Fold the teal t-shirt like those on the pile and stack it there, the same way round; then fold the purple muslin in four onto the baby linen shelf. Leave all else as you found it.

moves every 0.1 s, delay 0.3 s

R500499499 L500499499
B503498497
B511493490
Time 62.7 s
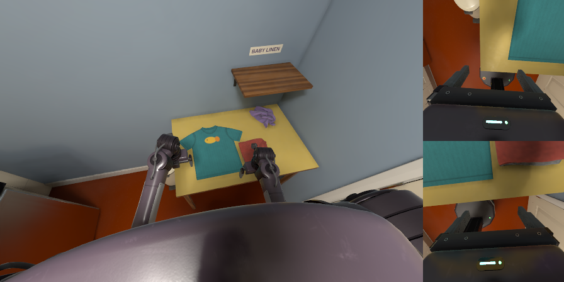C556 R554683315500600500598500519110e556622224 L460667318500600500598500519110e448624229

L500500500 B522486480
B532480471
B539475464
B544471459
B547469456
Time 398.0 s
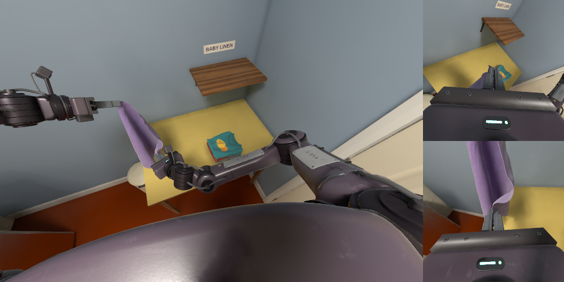C556 R441635319431544558570517570002e564594303 L418586345555550567583464457002e376577227

R490477492488496499500 L486503518506500518500
R489477491488496499500 L486503518507500518500
R489477491488497499500 L486502516507500518500
R488478491488497499500 L486502513507499518500
R488480490488497499500e464506493 L486501511506499518500
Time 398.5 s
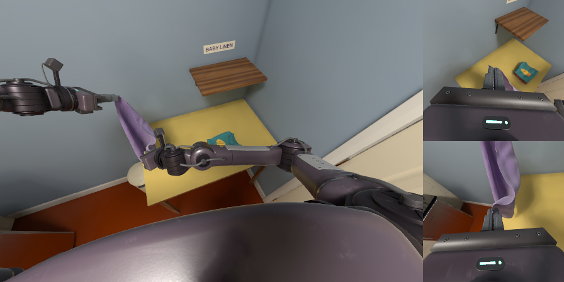C556 R435622315429557540566534567002e563601297 L410588356536557574589502455002e376574236

R488482490489497499500 L487502507505500517500
R488484490489497500500 L489501505504501517500
R488485490490498501500 L489502501501503517500
R487485489492499501500 L489502499498503516500
R486485489492500502500 L488502499497503515500
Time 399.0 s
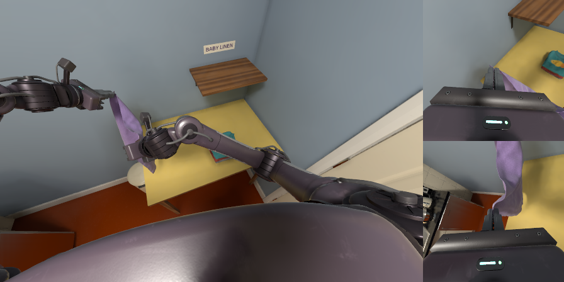C556 R428612310428565523563548561002e546605293 L402590362517559579583536456002e376573237

R486486489492500502500 L488503498497503514500
R486487489492499502500 L487502497497503514500
R485488488493499502500 L486502497498503514500
R484488488493500502500 L485502497498503514500
R484489488493500502500e486488505 L486502496497503514500
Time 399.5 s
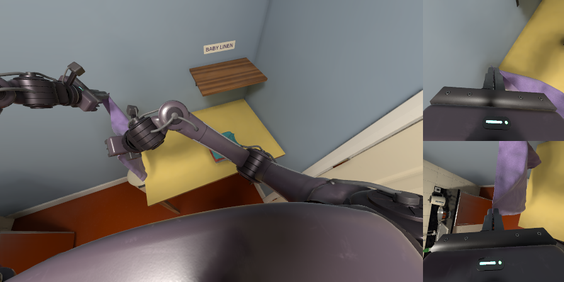C556 R420604305426566511560559553002e533602291 L394592362504565576566555449002e376571240

R485490488493500502500e491485510 L487500496498502513500
R486491488493500502500e492485510 L487501496498502512500
R486491488494499502500e492485509 L487501496498502512500
R486492488494499502500e492485509 L486501495498503512500
R486493489494500502500e492486507 L486500495498502511500
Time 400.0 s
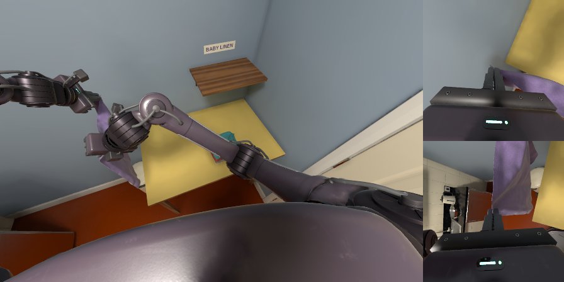C556 R410599299424565502559568545002e526596294 L385593361491568573548567444002e376568240

R487494489495500502500 L487500495498502510500
R488494489495500502500 L489500495498502509500
R489495490495500502500e491491501 L490500495499502509500
R489496491496500501500e494485507 L490500495499502509500
R491496492497499501500e495486506 L492500495499501507500
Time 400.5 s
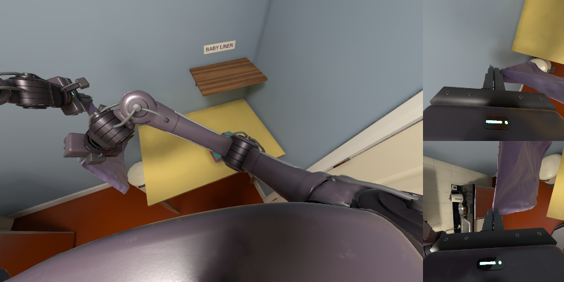C556 R402596293422562495556574538002e522591295 L377594359480568571531573439002e375566239

R496497495498500501500e497493503
L501499499500500501500
hold
hold
hold
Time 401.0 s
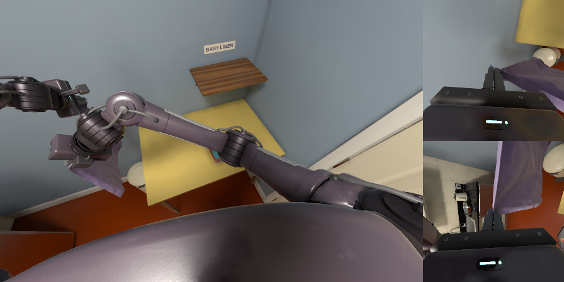C556 R397595290421561492555576534002e520586298 L374595357475567570523575437002e374566237

hold
hold
hold
hold
hold
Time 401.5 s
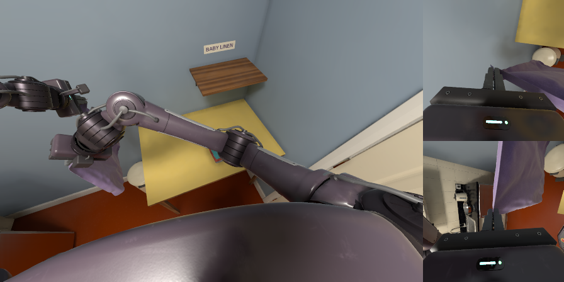C556 R397595290421561492555576534002e520586298 L374595357475567570523575437002e374566237

hold
hold
hold
hold
hold
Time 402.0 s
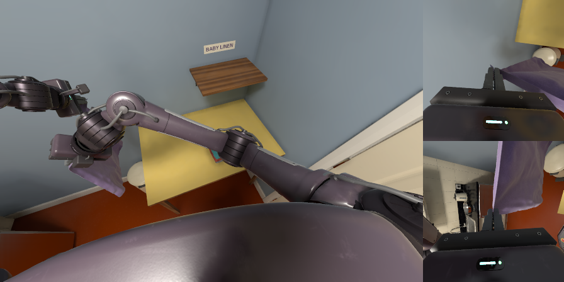C556 R397595290421561492555576534002e520586298 L374595357475567570523575437002e374566237

hold
hold
hold
hold
hold
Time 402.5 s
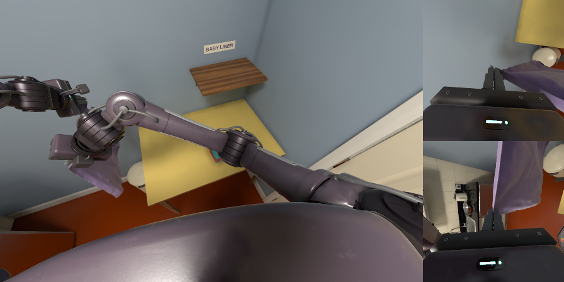C556 R397595290421561492555576534002e520586298 L374595357475567570523575437002e374566237

hold
hold
hold
hold
hold
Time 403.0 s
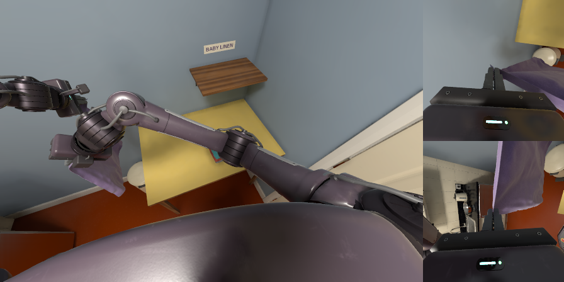C556 R397595290421561492555576534002e520586298 L374595357475567570523575437002e374566237

hold
hold
hold
hold
hold
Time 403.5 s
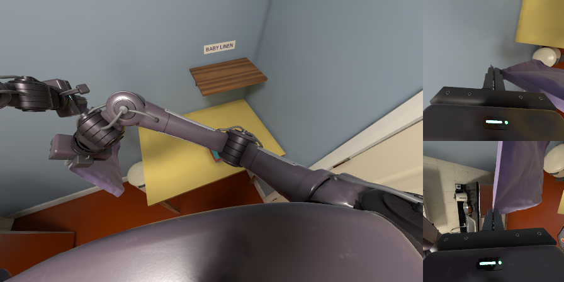C556 R397595290421561492555576534002e520586298 L374595357475567570523575437002e374566237

L501498501
L500498504
L500499505
L500499505
L499498505
L499498504
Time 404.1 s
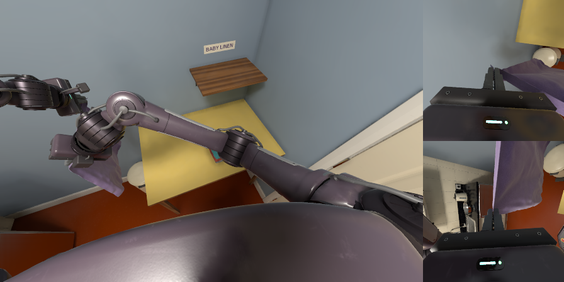C556 R397595290421561492555576534002e520586298 L373595359475567570523574437002e375566239

L501498502
R502499498
hold
hold
hold
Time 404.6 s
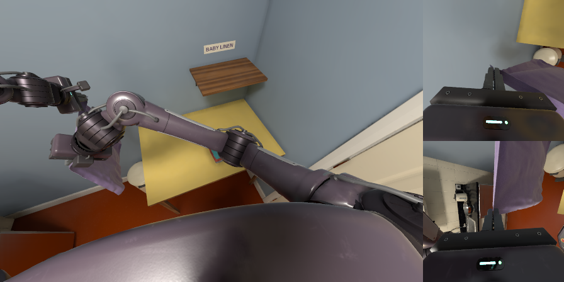C556 R397595291421561492555576534002e520586298 L373595361475567570523574437002e375567241

hold
hold
hold
hold
hold
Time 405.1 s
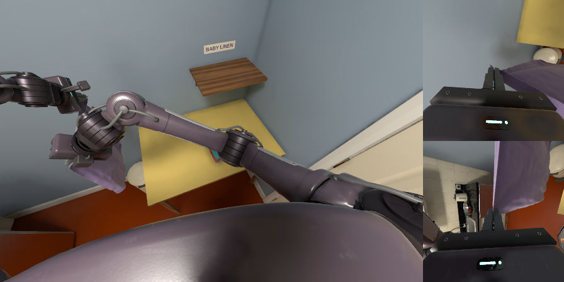C556 R397595291421561492555576534002e520586298 L373595361475567570523574437002e375567241

hold
hold
hold
hold
hold
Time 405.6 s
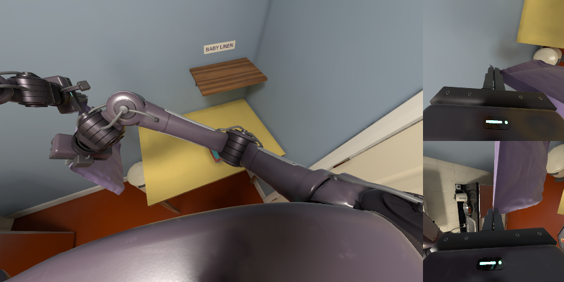C556 R397595291421561492555576534002e520586298 L373594361475567570523574437002e375567241

hold
hold
hold
hold
hold
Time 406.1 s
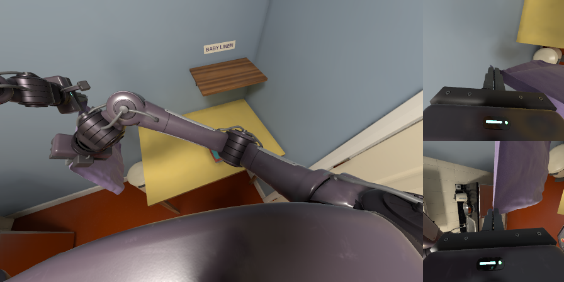C556 R397595291421561492555576534002e520586298 L373594361475567570523574437002e375567241

hold
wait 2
L502499498
L502499496
L502499495
L503499495
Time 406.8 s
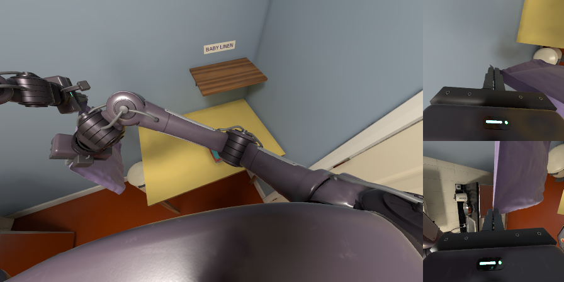C556 R397595291421561492555576534002e520586298 L373595361475567570523574437002e375567241

L503499496
hold
hold
hold
hold
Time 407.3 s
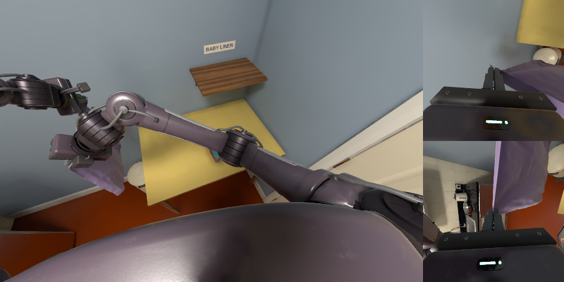C556 R397595290421561492555576534002e520586298 L373595359475567570523575437002e375566239

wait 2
R502500498 L501500499
R502505499e498504500 L501504499e501506502
R502511499e498510500 L502510499e501512502
R502516499e498516500 L501516499e501518502
R501520499e499519500 L501520499e501521502
R501525499e500522499 L501525499e501523501
R502523499e499521499 L502522499e501522501
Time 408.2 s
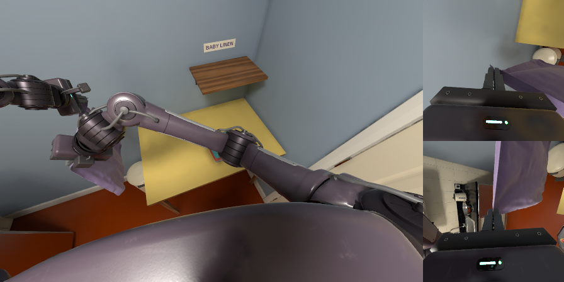C556 R398595290421561492555576534002e520585298 L373595360475567570523575437002e375565239

R502520498e499519500 L502519498e501521502
R502518498e498518500 L502517498e501520502
R502517499e498517500 L501517499e501520503
R502517499e498517500 L501517499e501520503
R501517499e498517500 L502517499e501520503
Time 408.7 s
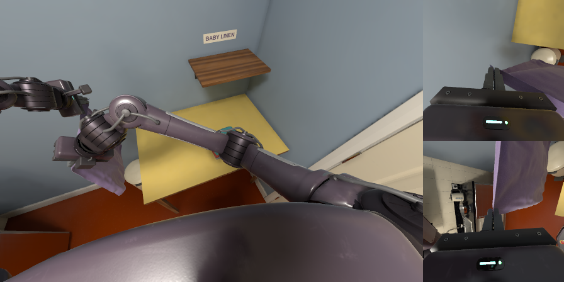C556 R397597290421561492555576534002e521587297 L373597359475567570523574437002e375566238

R501518499e498518500 L502518499e501520502
R502518499e498518500 L501518499e501521502
R502518498e498518500 L501518499e501521502
R502519498e498519500 L502519499e501521502
R502519499e498519500 L502518499e501521502
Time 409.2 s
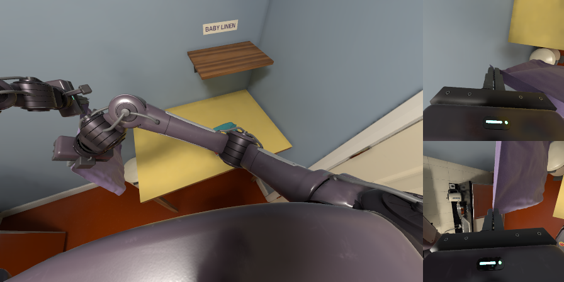C556 R397596290421561492555576534002e521587297 L373596359475567570523575437002e375566239

R502518499e498518500 L501517499e501521502
R501518499e498518500 L501518499e501520502
R501516499e497517500 L501516499e501520503
R502511499e497514501 L501510499e501518504
R502504499 L502504499e501510504
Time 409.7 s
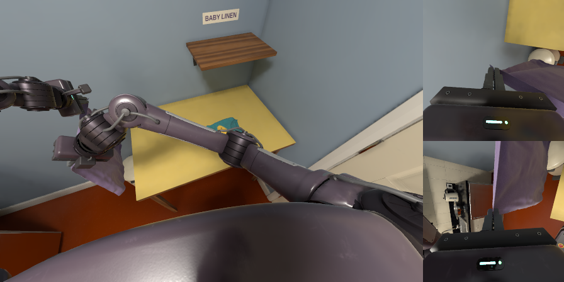C556 R397596290421561492555576534002e520587297 L373596360475567570523574437002e375566239

hold
hold
hold
hold
hold
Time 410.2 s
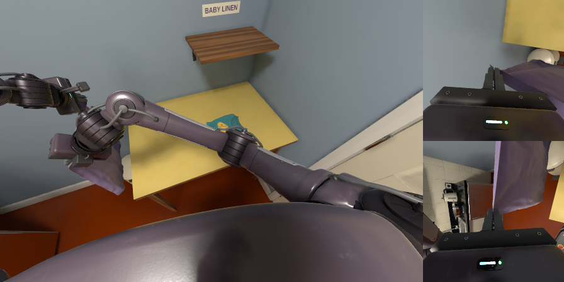C556 R397594290421561492555576534002e520586298 L373594360475567570523575437002e375566239

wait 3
R504504500 L504503499
R507509501 L506508500
R508511502500500499500 L508510501499501500500
R509511502 L510510501
R509512503500501499500 L510511501499500500500
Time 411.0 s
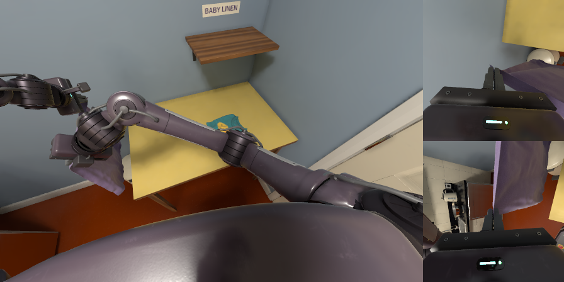C556 R398596291421561492555576534002e522588298 L374596360475567570523575437002e375567239

R510512503 L510511502
R511513502501501499500 L511511502499500500500
R512513503 L512512502
R512514503501501499500 L513513502
R513514504 L513514502499500500500
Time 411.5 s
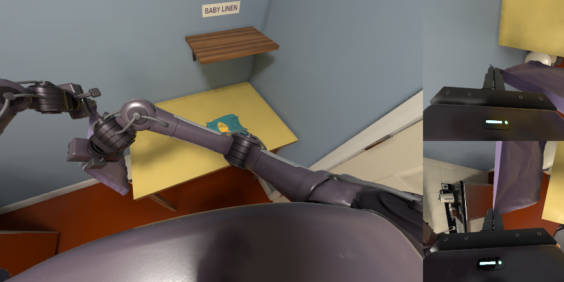C556 R403603293422562493557575533002e526591298 L378602361475568569523573436002e376569241

R514515504500501499500 L514515503
R515515504500501499500 L516514504
R516516505501501498500 L517515504499501499500
R517516504502501497500 L517515504
R519517505502501497500 L517515505
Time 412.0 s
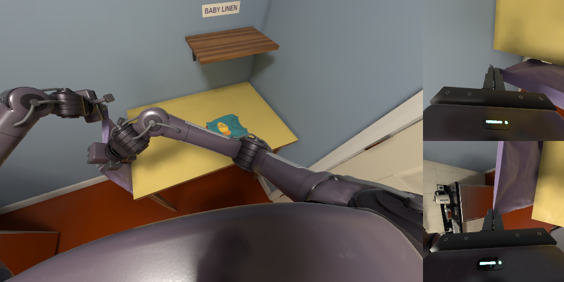C556 R408610295423564495559574533002e532595298 L384610363476569568523572435002e377572244

R520517506501502497500e516503502 L520516505500500499500
R521517506501502497500 L521517505
R522516506502501497500 L522517506500500499500
R522517507502501497500 L523517506500501499500
R523517507501502497500 L523516507
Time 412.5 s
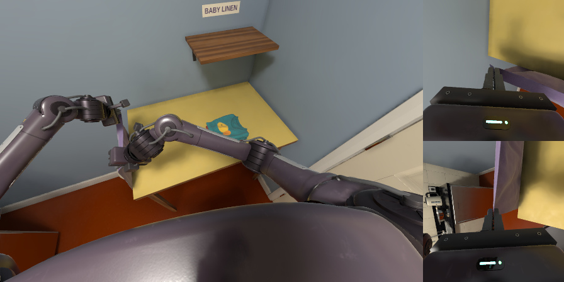C556 R417620298426567498563570533002e540599298 L393619366477570567524571434002e381577247

R524518507501502497500 L524517507499501499500
R524517507502501497500 L525517507
R525516507502501497500 L525516507
R525517507502502497500 L525516507500500499500
R526517508502502496500e519499500 L526516507
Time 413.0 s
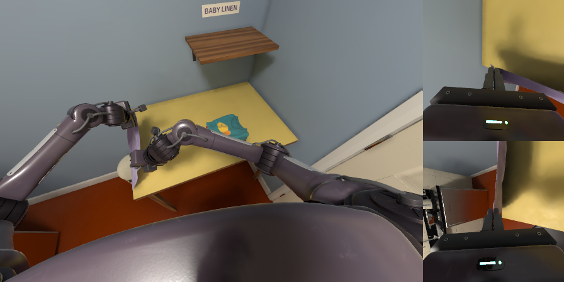C556 R429630302430571502568565534002e551602297 L405629370479571567524570433002e386583253

R526516508502502495500e518498501 L526516507500500499500
R527517508502502495500e518499500 L527516508499501499500
R528517508502502495500 L527516508499501499500
R528516509502502495500 L528516508
R528515509502501495500 L528515508500500499500
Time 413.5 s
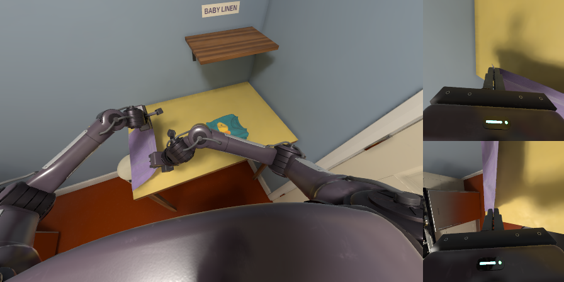C556 R444641308436577508574558534002e564603296 L420640375481572566526569432002e394589261

R527515508502501495500 L527514508
R526514508502502495500 L526513508499501499500
R526513508502502496500 L526511508
R525512507502502496500 L525511507500500499500
R523510507502502496500 L523510506500500499500
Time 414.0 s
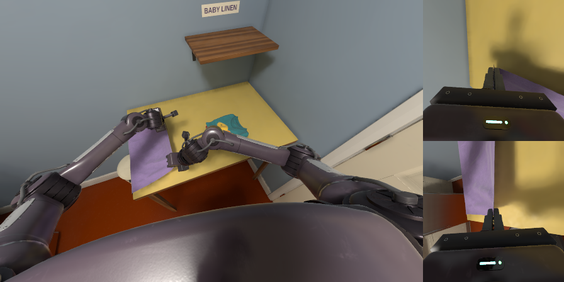C556 R459650313444582513580550534002e574602294 L435649380483574566527568431002e404592268

R522509507502501495500 L522509506500501499500
R521509507502501495500e510493502 L521508506499501498500
R519508506502501496500 L520507506
R518507505502501496500 L519506505
R518507505501501496500 L518506504500500499500
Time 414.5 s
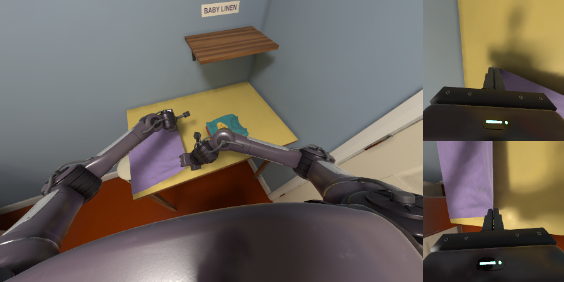C556 R470655317450585517584543533002e580601292 L446655385485574565527566430002e411594273

R517506505501500496500 L516505504
R516505505502500496500 L515505504499501499500
R515505504502501496500 L515505504499501499500
R514504504501501496500 L514504503500500499500
R513503504501501497500 L513503503500500499500
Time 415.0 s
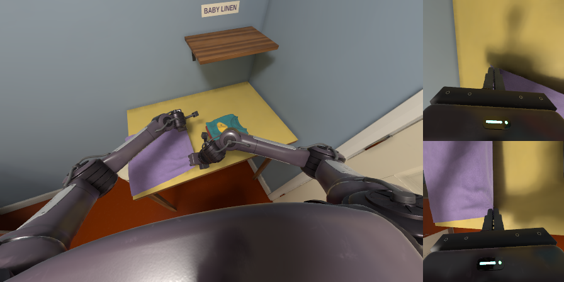C556 R480660321457588520588535533002e585598292 L456659388487575564528565430002e420594277

R512503503501501497500 L512502503
R510503502501500497500 L511502502500501499500
R509502502501500497500 L509502502
R506501501 L505500501500500499500
L501499499
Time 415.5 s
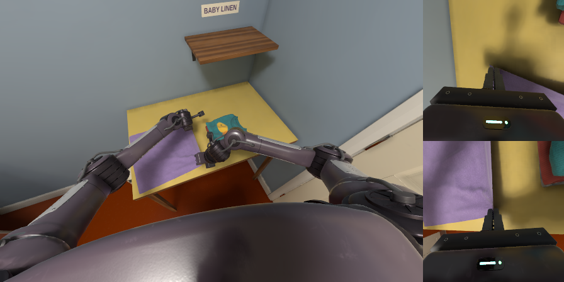C556 R488662323463590523590529532002e588597291 L464662391488576564529564429002e428594280

hold
R499499499
hold
hold
R499499499 L498499499
R498499499
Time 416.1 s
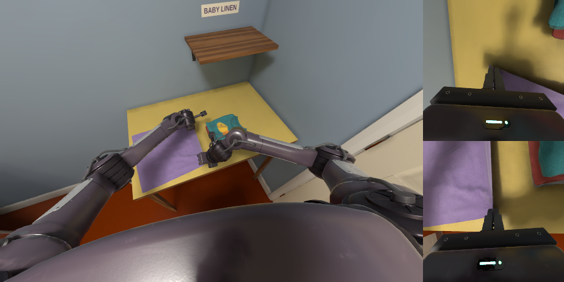C556 R491663324466591523591526532002e589596291 L467662392490576564529563428002e431594281

L498499499
hold
R500500499
hold
R500497499501500499500 L499496498
R500492499501500497500 L499491498500499498500
R499487498501500495500 L498487498500499497500
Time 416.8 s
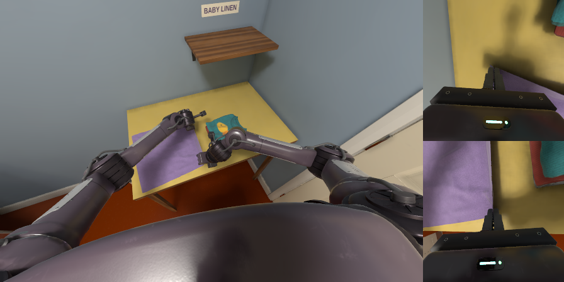C556 R490663324466591523591526532002e589597291 L466662392490577564529563428002e430594281

R498485498501500494500 L497485497501499497500
R497484497501500493500 L497484497501498497500e492497500
R497482497501500492500e476492519 L495482496501498496500
R496482497501500492500e473485524 L494481496501498496500
R494482496502499491500e472471532 L493482495500498496500
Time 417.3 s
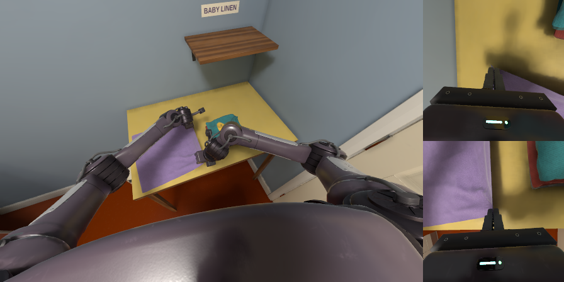C556 R490657324474593525593517533002e582596295 L465656391492576564534563430002e426593280

R493482494501499491500e470451539 L493482495500499496500
R493482494501499491500e467441537 L491483494500499496500
R493485494500499491500e465445527 L490485492500499496500
R493486494500499492500e465453517 L490486492500499497500
R492487494501499493500e467462510 L490487493499499498500
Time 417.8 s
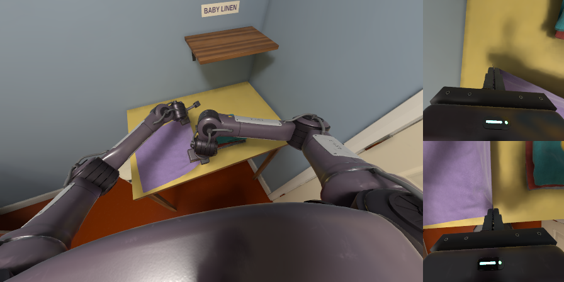C556 R487647321488595528594502535002e567576312 L462646389496576564541560431002e420594277

R493489495501499494500e470469505 L492489493499499498500
R496492496500499496500e481480502 L494492495
R498496498500500498500e492491501
hold
hold
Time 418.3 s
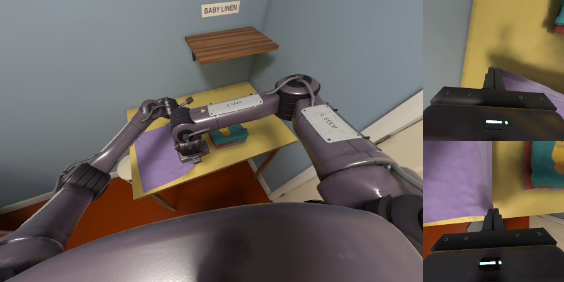C556 R483641319500596528593490536002e551556318 L457640386498577564544558432002e415595274

L501499499
hold
hold
R501499498 L501499499500500499500
L502499499
hold
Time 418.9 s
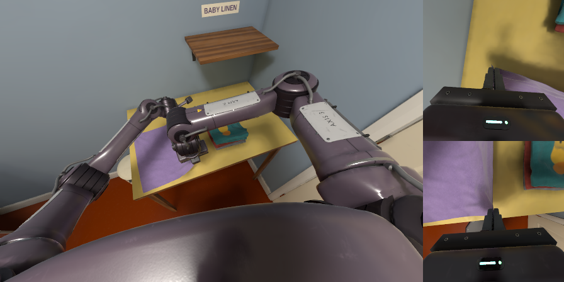C556 R483641319500596528593489536002e550556318 L457640386498577564544558432002e415595274

hold
hold
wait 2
B499503501
B496513503
B493527505
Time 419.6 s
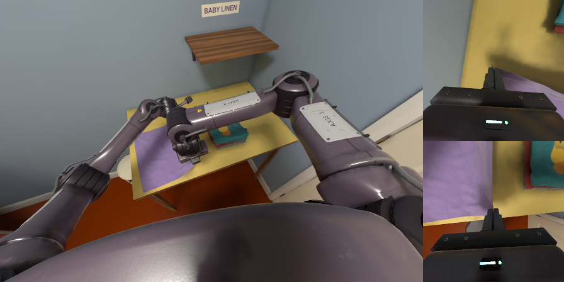C556 R483641319500596528593489536002e550556318 L457640386499577564545557432002e415595274

R497499497 B490539507
L493499496 B487548510
B485553511
B486552510
B488547509
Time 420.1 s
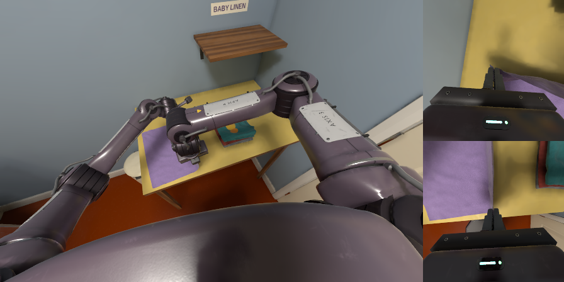C557 R482641319500596528593490536002e551556318 L456640385498577564545558432002e416595274

B490539508
B493527506
B496513503
hold
hold
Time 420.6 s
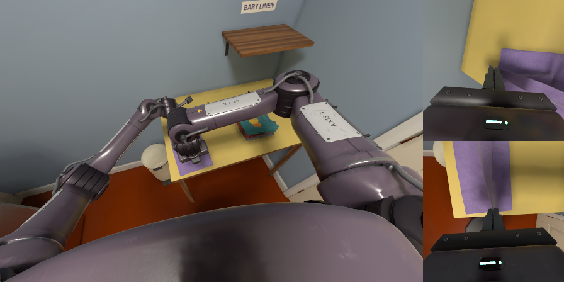C556 R484641320501596529593489536002e553556318 L458640386499577564545557432002e417595275

hold
hold
hold
hold
hold
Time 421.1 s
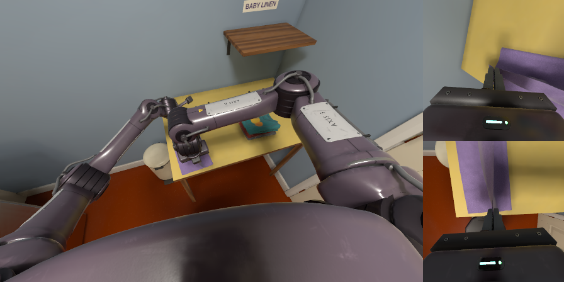C557 R483641319500596528593490536002e550556317 L456641385498577564545558431002e414595273

hold
hold
R505497501500500501500 L505496501
R509495502e512490502 L510493502
R512494503499500502500e516483502 L514491503
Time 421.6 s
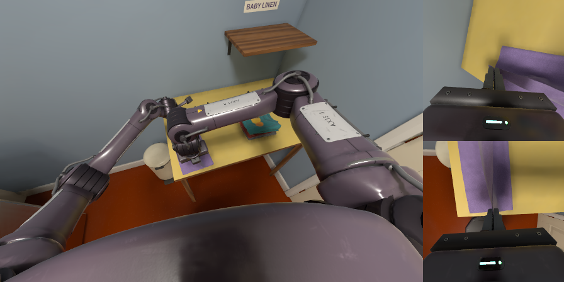C556 R483641319500596528593489536002e550556318 L457641386499577564545557431002e415595274

R513493503499500503500e518481501 L515491504500500499500
R515492504499499503500e521482500 L517490505501501499500
R515492505499499503500e523488499 L518489505
R516492504499500503500 L519488505
R517491505499500503500 L520489505500501499500
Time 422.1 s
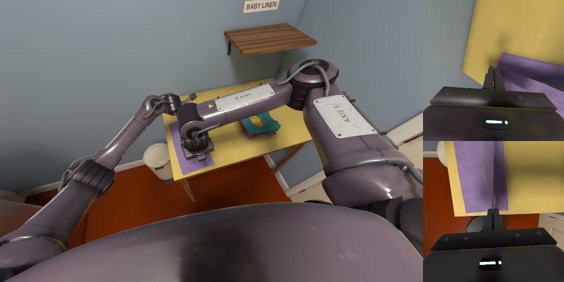C556 R488639321496596527593493536002e557550318 L463637388500577564545557431002e419594276

R516491506499500503500 L519489506
R516492505499500503500 L518488506
R515493504499499503500 L517489505501500499500
R513493503 L516490504
R511493502500500502500 L513492503
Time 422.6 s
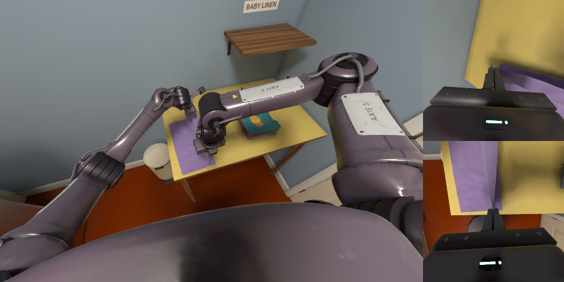C556 R497634324491596525593499537002e571546316 L473631392501577564545557431002e425592281

R508494502500500502500 L510493502
R504497501 L505495500
R501499500
R499499499500500500500 L499499499
R499499499
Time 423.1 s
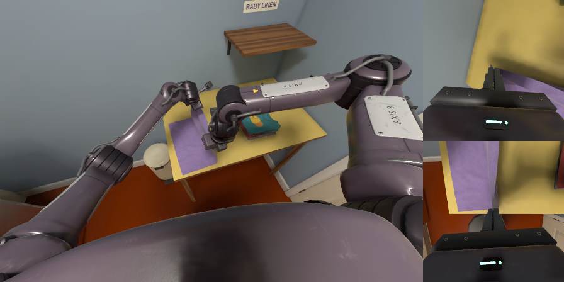C556 R503631327486596524593504538002e583545313 L480627394502576565545557432002e431589285

hold
hold
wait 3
R495501497 L495501497500501499500
R491503495 L490503495
R489505495500499500500 L487505494500500499500
